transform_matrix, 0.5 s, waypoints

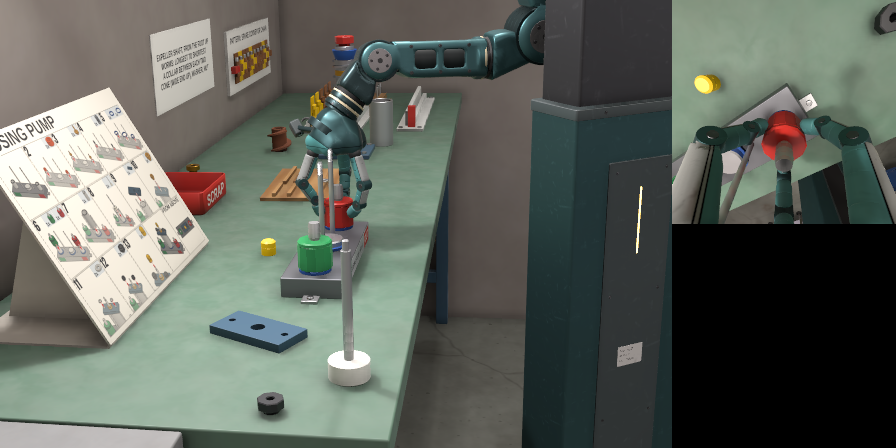R 161 328 67, 0 0 -100, -11 -99 0, 43, tips 0 -30 152, 26 15 152, -26 15 152. Base. Camera -1168 889 477, 88 -37 -29, -39 -92 -3
matrix: 0.994 -0.109 -0.001 0.161 -0.109 -0.994 0.001 0.328 -0.002 -0.001 -1.000 0.067; gripper: 0.043; thumb: 0.000 -0.030 0.152; index: 0.026 0.015 0.152; middle: -0.026 0.015 0.152
base: 0.000 0.000 0.000

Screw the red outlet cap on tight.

matrix: 0.991 -0.137 -0.001 0.162 -0.137 -0.991 0.000 0.327 -0.001 0.000 -1.000 0.066; gripper: 0.047; thumb: 0.000 -0.032 0.152; index: 0.028 0.015 0.152; middle: -0.027 0.016 0.152
